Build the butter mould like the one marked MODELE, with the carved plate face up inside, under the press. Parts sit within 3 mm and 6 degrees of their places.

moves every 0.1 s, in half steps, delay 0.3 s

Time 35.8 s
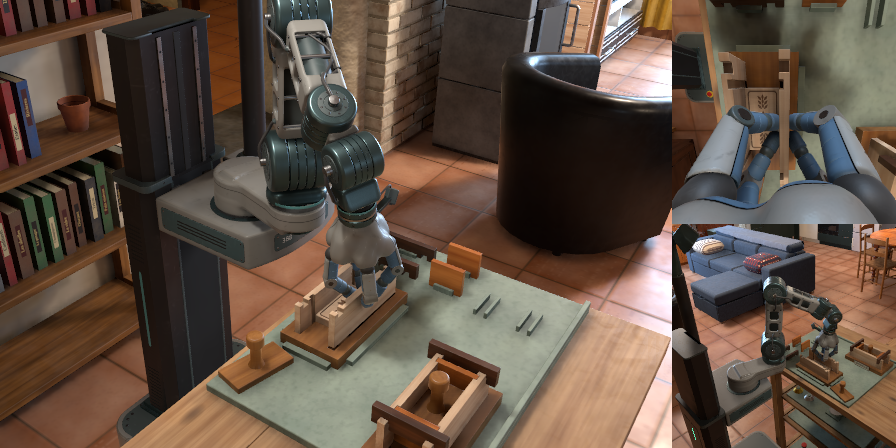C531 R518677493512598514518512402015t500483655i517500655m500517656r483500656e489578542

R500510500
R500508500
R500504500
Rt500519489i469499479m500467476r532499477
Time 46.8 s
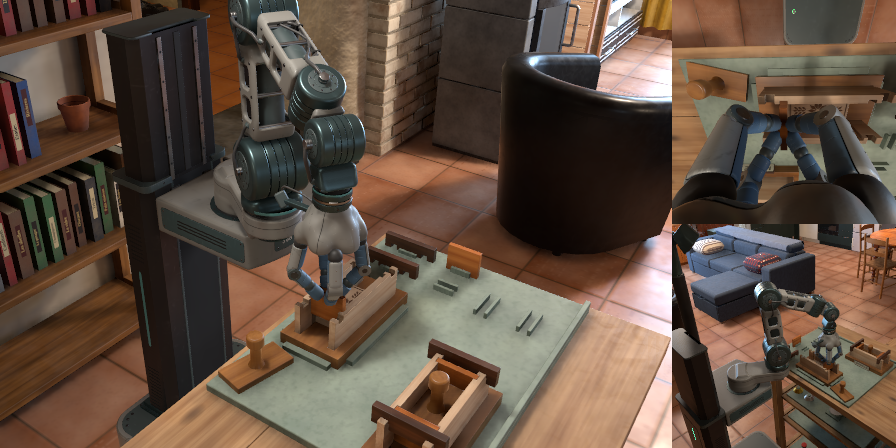C531 R503672486499600498599501515013t500483654i515500653m500515654r484500654e474578546

R500510500m497472480
R500512500m497472480
R500512500m497472480
R500512500m497472480
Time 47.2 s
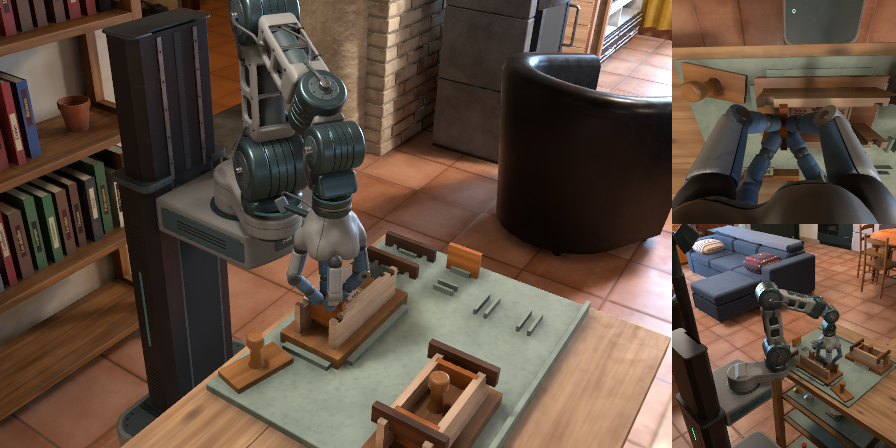C531 R503674486499600498599501515013t500483654i515500653m500515654r484500654e475578545

R500510500m497472480
R500508500m497472480
Rt499516491m497472481
Rt499516491m497472481
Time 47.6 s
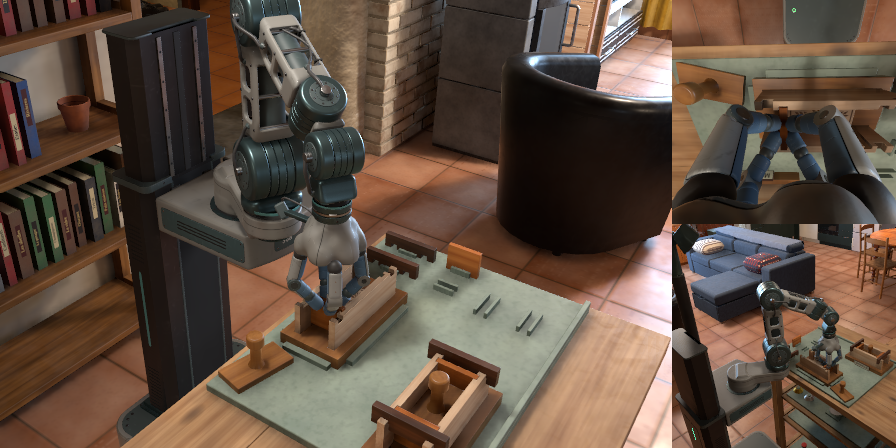C531 R503677486499600498599501515013t500483654i515500653m500515654r484500654e475578544

Rt499516491i475500484m497472481r529500480
Rt499516491m497472481
Rt499516491m497472481
Rt500511494i482500489m498480487r521500487
R500502500t500503498i495500497m499494497r506500497
R500498500t500499500i501500500m500501500r499500500
Rt500497500i503500500m500503500r497500500
R500496500t500495500i505500500m500506500r494500500
R499492502t500491502i509500502m500510501r491500501
R499486502t500489503i512500503m500511502r489500502
R502474501t500494503i508500503m500507502r493500502
